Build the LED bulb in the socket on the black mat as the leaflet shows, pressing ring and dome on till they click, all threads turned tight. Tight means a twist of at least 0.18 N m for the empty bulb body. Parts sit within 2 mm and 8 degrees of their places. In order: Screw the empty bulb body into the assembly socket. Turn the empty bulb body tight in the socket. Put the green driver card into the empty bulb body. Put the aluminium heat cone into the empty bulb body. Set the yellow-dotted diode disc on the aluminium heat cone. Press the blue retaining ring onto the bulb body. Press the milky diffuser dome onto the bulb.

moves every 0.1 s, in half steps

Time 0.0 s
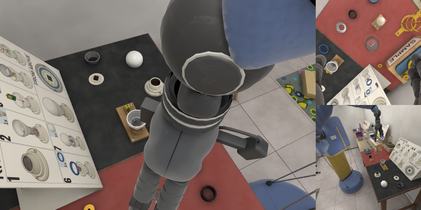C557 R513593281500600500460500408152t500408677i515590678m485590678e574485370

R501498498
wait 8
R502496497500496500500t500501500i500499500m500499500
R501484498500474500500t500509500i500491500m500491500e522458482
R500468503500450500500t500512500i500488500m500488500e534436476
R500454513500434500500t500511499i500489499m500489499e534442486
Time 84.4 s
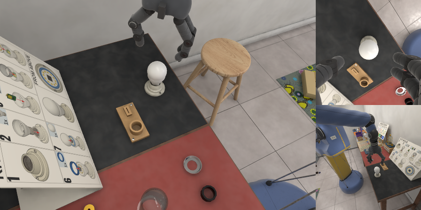C557 R513617373500600500596500473090t500443677i515556678m485556678e600498430

R501474496
R501486498
R501494498
hold
hold
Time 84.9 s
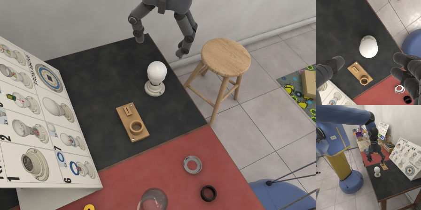C557 R513615373500600500596500473090t500443677i515556678m485556678e601496430

hold
hold
hold
hold
hold
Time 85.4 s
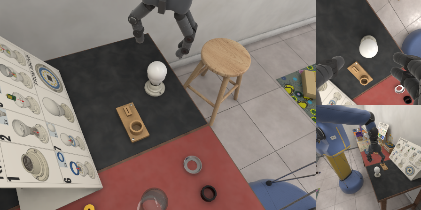C557 R513615373500600500596500473090t500443677i515556678m485556678e601496430

done
